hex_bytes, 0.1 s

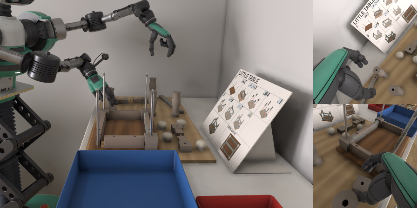R -191 370 1324, 43 89 18, 40 -1 -92, 55, tips 15 12 124, 24 82 125, 7 82 126, -10 40 66, -21 39 59. L 26 153 1365, 0 100 0, -97 0 26, 60, tips 15 -9 125, 24 -84 125, 6 -84 125, -10 -41 66, -22 -39 60. Base. Camera 459, 1 27 96, 100 -4 0

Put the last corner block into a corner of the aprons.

7C67FE84E8008008006E08008008008008008008008008008008008008008008008008008008008008005FB800800800800800800800800800800800800800800800800800800
